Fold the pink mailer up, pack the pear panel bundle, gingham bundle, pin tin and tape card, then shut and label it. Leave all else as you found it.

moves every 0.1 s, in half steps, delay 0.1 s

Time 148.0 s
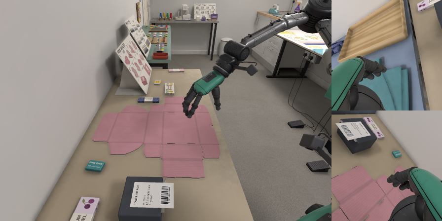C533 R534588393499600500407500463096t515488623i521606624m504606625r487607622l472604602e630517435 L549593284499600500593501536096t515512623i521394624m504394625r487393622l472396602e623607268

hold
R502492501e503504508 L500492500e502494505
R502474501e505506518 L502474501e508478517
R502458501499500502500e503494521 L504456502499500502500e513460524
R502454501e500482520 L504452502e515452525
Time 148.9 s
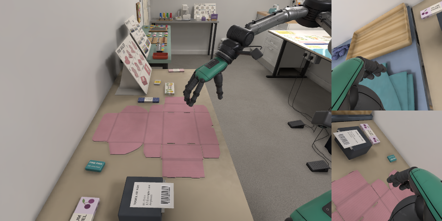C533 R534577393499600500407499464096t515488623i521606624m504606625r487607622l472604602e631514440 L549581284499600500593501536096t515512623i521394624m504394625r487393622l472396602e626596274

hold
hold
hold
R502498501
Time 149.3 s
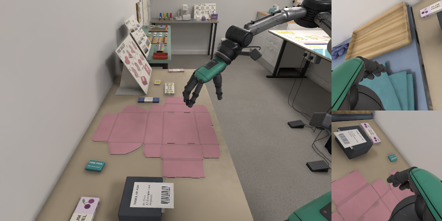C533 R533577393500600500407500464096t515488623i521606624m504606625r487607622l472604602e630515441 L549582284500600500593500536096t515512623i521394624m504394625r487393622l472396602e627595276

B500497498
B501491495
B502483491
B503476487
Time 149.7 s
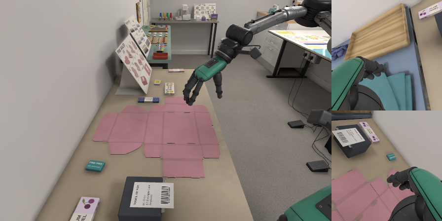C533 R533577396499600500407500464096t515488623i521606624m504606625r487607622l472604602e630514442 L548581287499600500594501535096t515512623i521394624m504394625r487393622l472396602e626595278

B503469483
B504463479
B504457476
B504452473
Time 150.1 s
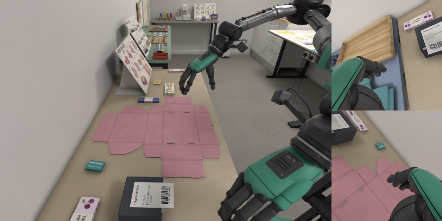C533 R531577417499600500405500470096t515488623i521606624m504606625r487607622l472604602e630514455 L539582307499600500595501530096t515512623i521394624m504394625r487393622l472396602e618595291

B505448471
B505445469
B505442468
B505440467
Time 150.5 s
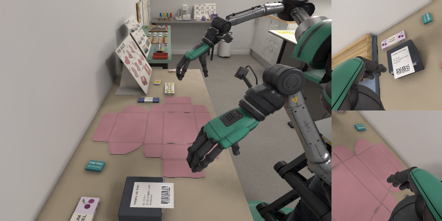C533 R530577453500600500402500479096t515488623i521606624m504606625r487607622l472604602e633514484 L527582343500600500598500520096t515512623i521394624m504394625r487393622l472396602e602595322

B506440466
B505440466
B505442468
B505444469
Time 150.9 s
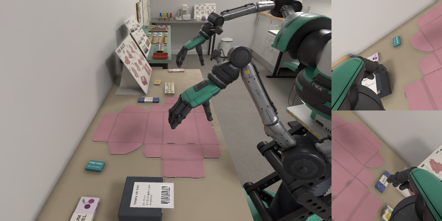C533 R532577486500600500401500488096t515488623i521606624m504606625r487607622l472604602e636514504 L519582376500600500599500511096t515512623i521394624m504394625r487393622l472396602e594595345

B505447470
B505451473
B504456476
B504462479
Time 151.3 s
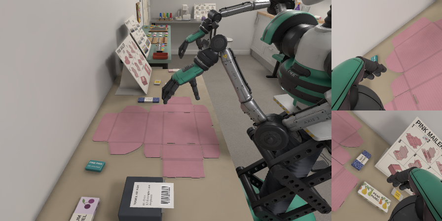C533 R536577517500600500400500497096t515488623i521606624m504606625r487607622l472604602e642514527 L514582409499600500600501503096t515512623i521394624m504394625r487393622l472396602e586595372

B503468482
B503475485
B502482490
B501489494
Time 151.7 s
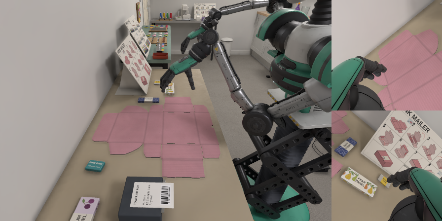C533 R541577535500600500400500502096t515488623i521606624m504606625r487607622l472604602e647514540 L513581428499600500600501498096t515512623i521394624m504394625r487393622l472396602e582595389

hold
hold
hold
hold
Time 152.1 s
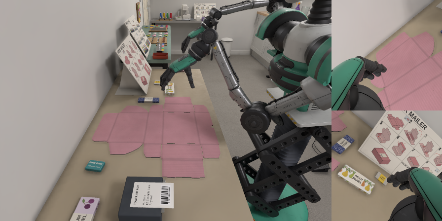C533 R541577537500600500400500502096t515488623i521606624m504606625r487607622l472604602e649514543 L513581430499600500600501497096t515512623i521394624m504394625r487393622l472396602e582595392

hold
hold
hold
hold
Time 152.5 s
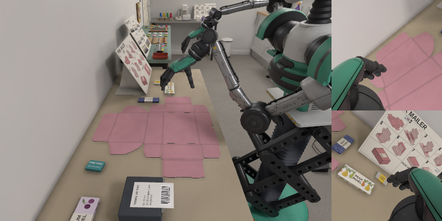C533 R541577537500600500400500502096t515488623i521606624m504606625r487607622l472604602e648514543 L513582430499600500600501497096t515512623i521394624m504394625r487393622l472396602e582595392

hold
Li499500500m500510500r500504501
Li497500500m500534493r500524499l501512505
Li495500500m501555471r501558481l505543504
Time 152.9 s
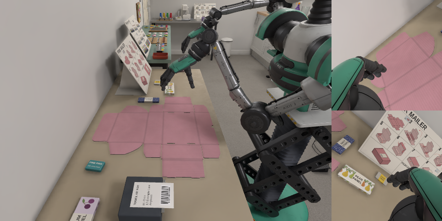C533 R541577537500600500400500502096t515488623i521606624m504606625r487607622l472604602e648514543 L513582430499600500600501497096t515512623i521394624m504400625r488396622l472396602e582595392

Li495500500m502549457r502560455l507563481
Lm502527461r502538451l505550456
Lm501508479r501511467l503523458
Lm500502493r501501488
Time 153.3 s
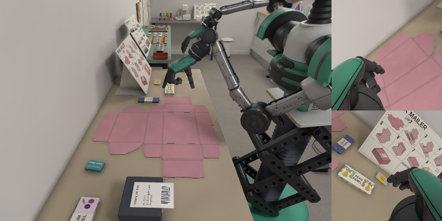C533 R541577537500600500400500502096t515488623i521606624m504606625r487607622l472604602e648514543 L513582430499600500600501497072t515512623i515395624m506455581r489460576l478462575e582595392

Lm500501495r501500498
Lr501500498l501500498
Lr500500498l501500498
hold
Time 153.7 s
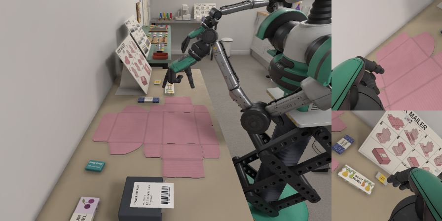C533 R541577537500600500400500502096t515488623i521606624m504606625r487607622l472604602e648514543 L513582430499600500600501497072t515512623i515395624m506457575r490460569l479462563e582595392

Ri499500500m500490500r500497501 Lr500500498l500500498
Ri497500500m500466493r500476499l501488505 Lr500500498
Ri495500500m501445471r501442481l505457504
Ri495500500m502451457r502440455l507437481 Ll500499499
Rm502473461r502462451l505450456
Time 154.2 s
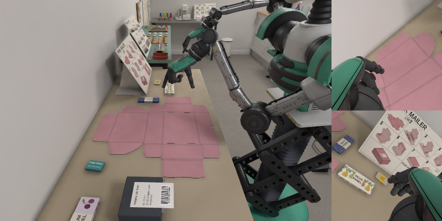C533 R541577537500600500400500502085t515488623i518605624m505571617r487578620l473588608e648514543 L513582430499600500600501497072t515512623i515395624m506457575r490460567l479462561e582595392

Rm501492479r501488467l503477458
Rm501498493r501499488
Rm500499495l500501491
Rr501500498l500501496
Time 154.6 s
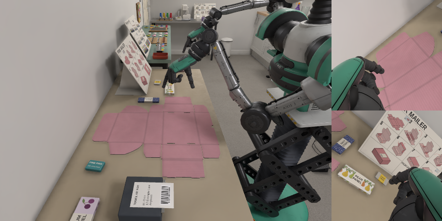C533 R541577537500600500400500502072t515488623i515605624m506544578r490539571l479538564e648514543 L513582430499600500600501497072t515512623i515395624m506457575r490460567l479461560e582595392

Rr500500498l500501497
Rr500500496
hold
hold
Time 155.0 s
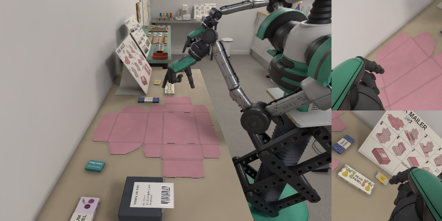C533 R541577537500600500400500502072t515488623i515605624m506543575r490540568l478539560e648514543 L513582430499600500600501497072t515512623i515395624m506457575r490460567l479461560e582595392

hold
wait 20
R498502495501496498500
R494508484502490496500
R490516469503482493500
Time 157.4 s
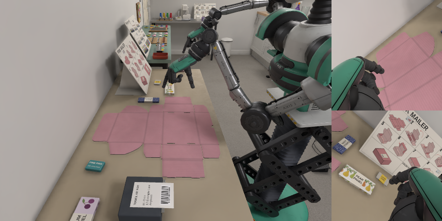C533 R541578536500600501400500500072t515488623i515605624m506543575r490540566l479539560e648515543 L513581430499600500600501497072t515512623i515395624m506457575r490460567l479461560e582595392

R486524454504472491500
R484530440505462489500
R483534428506454487500e443534522
R485536420503448488500
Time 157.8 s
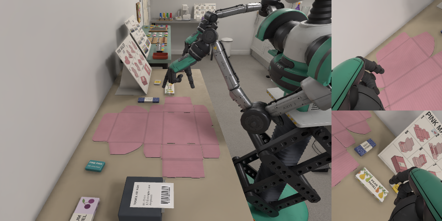C533 R538583525507600505403508477072t515488623i515605624m506543575r490540566l479539560e641520547 L513582430499600500600501497072t515512623i515395624m506457575r490460567l479461560e582595392

R490538413501444489500
R494536409500440491500
R500536407496438494500
R504532411493438497500
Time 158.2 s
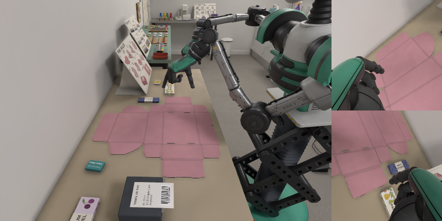C533 R536591507511599511422516439072t515488623i515605624m506543575r490540566l479539560e627533551 L513582430499600500600501497072t515512623i515395624m506457575r490460567l479461560e582595392

R511528417489440499500e451596490
R513524425487442500500e461608484
R519526436481448502500e474612475
R517520446480452506500e484604468
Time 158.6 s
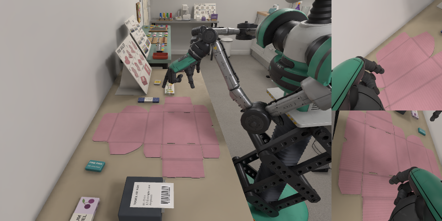C533 R538597489508599507456510411072t515488623i515605624m506543575r490540566l479539560e616553549 L513582430499600500600501497072t515512623i515395624m506457575r490460567l479461560e582595392

R520518458480458506500e493596463
R520516467481464507500e499588460
R518516475481472507500e505578461
R517514482484478506500e509564462
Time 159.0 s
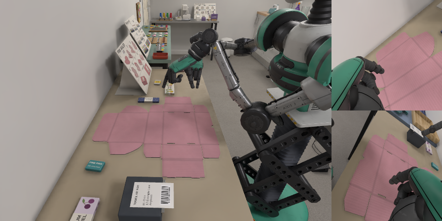C533 R542601480502600494484494401072t515488623i515605624m506543575r490540566l479539560e614574542 L513581430499600500600501497072t515512623i515395624m506457575r490460567l479461560e582595392

R515514487487482505500e511552468
R512510493489486504500e510538474
R509508495492490503500e507526481
Re504512491
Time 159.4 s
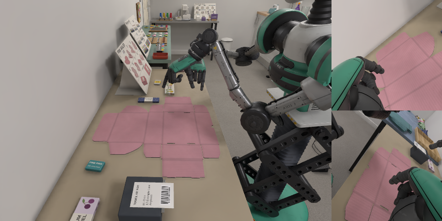C533 R545604478500599484497484401072t515488623i515605624m506543575r490540566l479539560e616586535 L513581430499600500600501497072t515512623i515395624m506457575r490460567l479461560e582595392

R503500499
R501498498500500500500
hold
R500500500
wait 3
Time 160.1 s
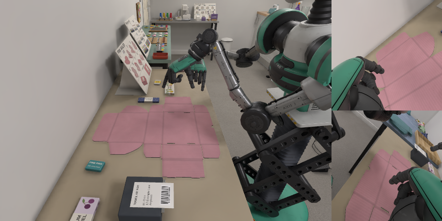C533 R545605477500599483498483401072t515488623i515605624m506543575r490540566l479539560e617588534 L513582430499600500600501497072t515512623i515395624m506457575r490460567l479461560e582595392

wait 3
R500530500t500503501i500491502 L509512485502514501500t500497501i500509502e506516469
R500562500t500508502i500486502 L519524469503528504500t500491502i500514502e511532439
R501576498t500511501i500484497 L525530461503534504500t500489501i500516497e516536424
R501568498t500511501i500488493 L525530461504536502500t500488501i500512493e519530423
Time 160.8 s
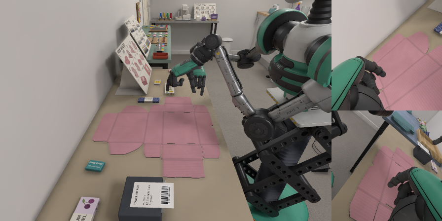C533 R545613478500599483498483402061t515493624i515594626m506543575r490540566l479539560e619589533 L516585426498600501599502484060t515507625i515406626m506457575r490460567l479461560e583599386

R503542499t500509498i500489486 L525530461504536502500t500491498i500511486e522524420
Rt500509493i501490485 L524528463504534502500t500491493i501510486e525520419
R500502500t500511486i500497492 L524528463504534502500t500489485i500503492e525516419
Rt500511484i500498496 L525530461504536502500t500489484i500503495e529512419
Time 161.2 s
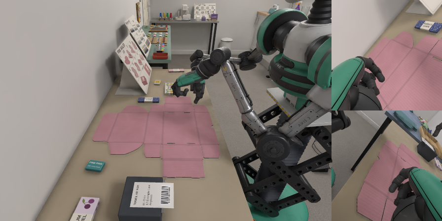C533 R545621477500599483498483402039t516507621i516578610m506543575r490540566l479539560e621591531 L521591418497600504591505459038t516493621i516422610m506457575r490460567l479461560e587604369

Rt499505491i500499499 L524530463504536502500t499496491i500501498e537512431
Rt500504494 L522528462504534502500t500497496i500499500
Rt500504500i501496498m500500499r500501499l500500499 L524530463504534502500t501495499i501505499m500500499r500499498l500500499
Rt501502498i500500499r500501500 L524530463504534502500t501498498i500501500r500500499
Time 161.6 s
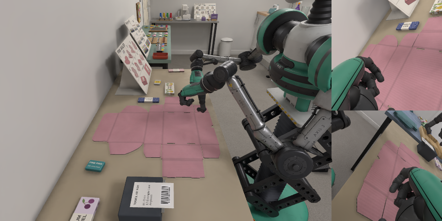C533 R545621477500599483498483401030t515515608i516577608m506543575r490540566l479539560e621591531 L526598410496600507577507437030t515485608i516422608m506457575r490460567l479461560e594607354

L524528463503534504500t500497500i500503499r500500499
Ri500502501l501500500 L522530462503534504500t500501499i500498500r500500501
Rm500500501 L522530462504536502500m500500501l500500501
L523530465504536502500
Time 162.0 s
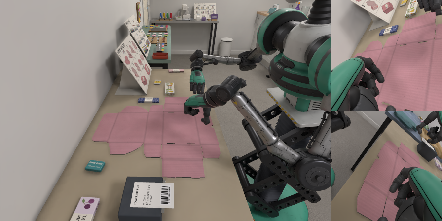C533 R545621477500599483498483401028t516517607i516577607m506543574r490541566l479539559e621591531 L531605402496599510558511420027t516482607i516424608m506457574r490460566l479461559e603608345

L523530465504534502500
L524530463504534502500
L524528463504534502500
L522528462504534502500
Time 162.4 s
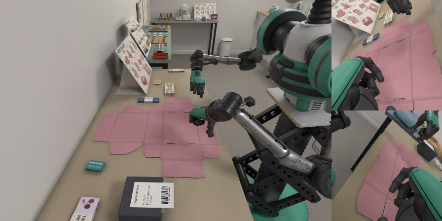C533 R545621477500599483498483401029t516517607i516577608m506543575r490541566l479539559e621591531 L536611395497599514535514407028t516483607i516423608m506457575r490460567l479461560e610606338

L522530464504534502500
L522530464503534504500
L524530463501536503500
L522526466502532501500
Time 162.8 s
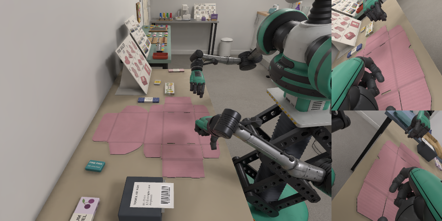C533 R545621477500599483498483401029t516517607i516577608m506543575r490541566l479539559e621591531 L541618387498599517510517402028t516483607i516423608m506457575r490460567l479461560e614605333

L512516479502520501500
L503506493
hold
hold
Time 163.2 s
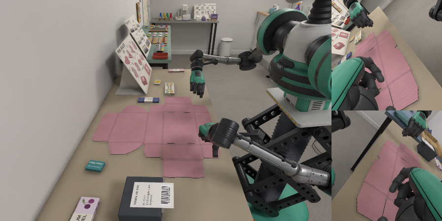C533 R545621477500599483498483401029t516517607i516577608m506543575r490541566l479539559e621591531 L543621383500598518498518402028t516483607i516423608m506457575r490460567l479461560e615603330

R497534496 L498534504e507508512
R494566493 L495568506
R496564494 L497566505
R499542497 L497544501
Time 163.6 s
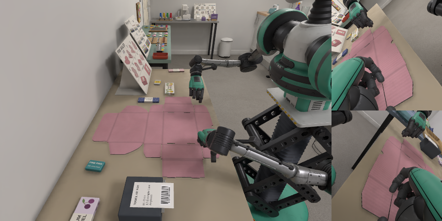C533 R544630477500599483498483401029t516517607i516577608m506543575r490541566l479539559e621593529 L543630384500598518498518402028t516483607i516423608m506457575r490460567l479461560e616605332

R500532500 L500530500
R502528501 L502526501
R502516501 L502516501
hold
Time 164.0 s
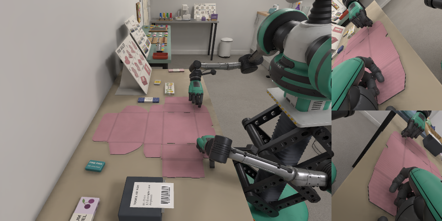C533 R544635477499599483498483401028t516518606i516577608m506543575r490541566l479539559e622594528 L543636384500598518498518402028t516483607i516423608m506457575r490460567l479461560e618605333

hold
hold
R501508485t501498501 L499506513t501501500
R499506473 L499506526
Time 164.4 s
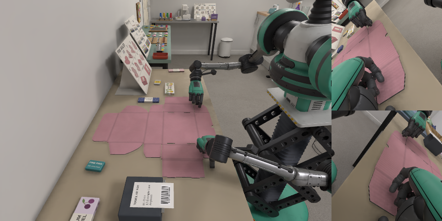C533 R544635477499599484498484401028t516518606i516577608m506543575r490541566l479539559e622594528 L543636384500599517498517401027t516482606i516423608m506457575r490460567l479461560e618605333

R499506473 L500506529
R499508478 L499506522
hold
R502508492 L501506507t500501500
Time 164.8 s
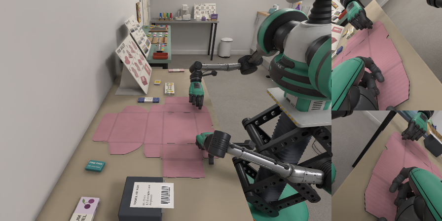C533 R544635472499599484498484401030t516515607i516577608m506543575r490541566l479539559e621595527 L542636389499599516498516401029t517484607i516423608m506457575r490460567l479461560e617606334

hold
L500508504
R501508494t500502499 L500506504
R502500492 L501500507t500499500
R501490489t500503499 L500490509
R501480487 L500480509
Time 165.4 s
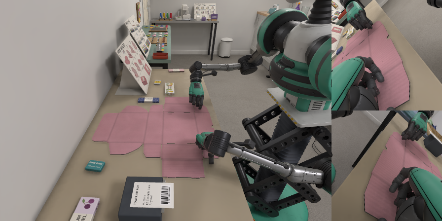C533 R544635472499599484498484401031t516515607i516577608m506543575r490541566l479539559e621595526 L543635389500599516498516401030t516485607i516423608m506457575r490460567l479461560e617606335

R501472487t499504498 L501472512t499496499
R502468486t498505498 L504468515t499495498
R500466480t498506497 L502466519t499494497
R501468474 L501466527t499493496
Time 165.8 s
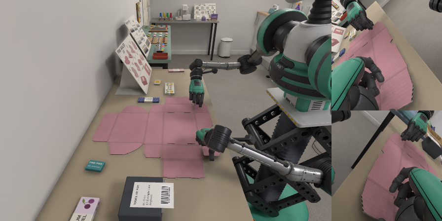C533 R544630471499599484498484401031t517514608i516577608m506543575r490541566l479539559e620595527 L542631390500599517498517401032t517487609i516423608m506457575r490460567l479461560e616606334

R502470468t498507497 L502470534t499492496
R501470461t497507497 L504470539t498492496e484508519
R500472453 L503474546t498492497
R499486446 L501486554
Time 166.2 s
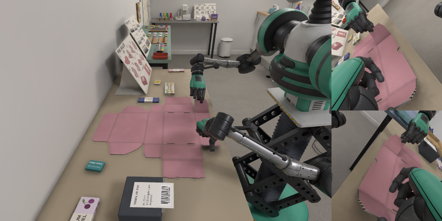C533 R544622467499599484498484401028t517517606i516577608m506543575r490541566l479539559e617594527 L543622394499599516498516401028t516483607i516423608m506457575r490460567l479461560e612606335

R498498448 L499500555
R496508465t499499500 L498508537t500502500
R496512485t500497501 Lt501504502
Rt500494502 Lt501507503
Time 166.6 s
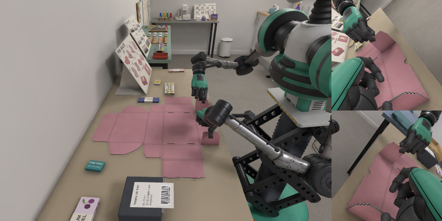C533 R544618458499599484498484401021t515524603i516577608m506543575r490541566l479539559e613596524 L543618403499599517498517401020t515475603i516423608m506457575r490460567l479461560e609607339

Rt500492503 Lt501509503
Rt501496503i500497500 Lt502503503i500503500
R497518501t501500502i500495500 L496520498i500505500
R496524503i500495500 L495524496t502501502
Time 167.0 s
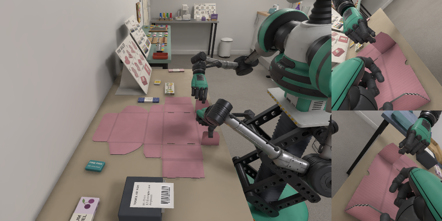C533 R544617457499599484498483401023t515522605i516577608m506543575r490541566l479539559e613596524 L543618403499598517498517402021t515477604i516424608m506457575r490460567l479461560e608607339

R496526505t501501502i500495500 L496524494t502500503i501505500
R497526505t501499503i501495500 L496526494t501501503i500505500
R497528505i501495500 L496528494t501503504i500505500
R497528505t501496505i501495500 L496526494t501504505i500505500
